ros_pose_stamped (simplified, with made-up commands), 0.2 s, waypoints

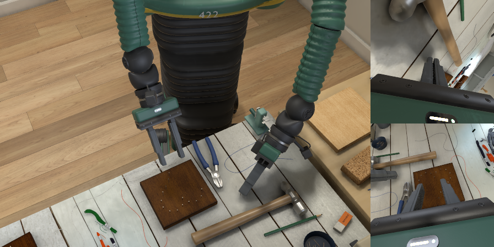R 602 -136 874, 63 25 -73, 37 -93 1, 40. L 659 56 773, 48 -55 -69, 61 -36 71, 2. Camera 1180 -147 1780, -60 5 -80, 8 100 0
right_pose: {position: {x: 0.6021, y: -0.1361, z: 0.8737}, orientation: {x: -0.913, y: -0.178, z: -0.360, w: 0.067}}
right_gripper: {position: 0.0400}
left_pose: {position: {x: 0.6594, y: 0.0559, z: 0.7730}, orientation: {x: 0.818, y: 0.416, z: 0.098, w: 0.384}}
left_gripper: {position: 0.0025}

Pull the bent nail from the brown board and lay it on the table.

right_pose: {position: {x: 0.6027, y: -0.1361, z: 0.8725}, orientation: {x: -0.914, y: -0.179, z: -0.359, w: 0.067}}
left_pose: {position: {x: 0.6588, y: 0.0559, z: 0.7712}, orientation: {x: 0.819, y: 0.417, z: 0.096, w: 0.382}}
left_gripper: {position: 0.0000}
